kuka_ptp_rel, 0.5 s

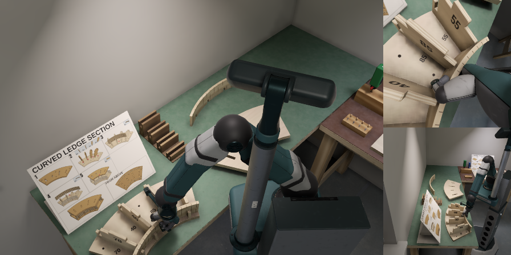R joints -91 35 120 24 151, 50 455 50, -30 54 -78, 40 -67 -62, 0, tips 45 44 79, 19 35 75, 6 36 72. Torso joints 697. Base. Camera -576 338 1322, 66 -1 -75, -2 -100 0

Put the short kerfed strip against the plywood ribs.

PTP_REL {A1 0.00, A2 0.05, A3 -0.06, A4 0.00, A5 0.00}
SET_thumb({thumb_x 8.4, thumb_y 1.6, thumb_z -4.4})
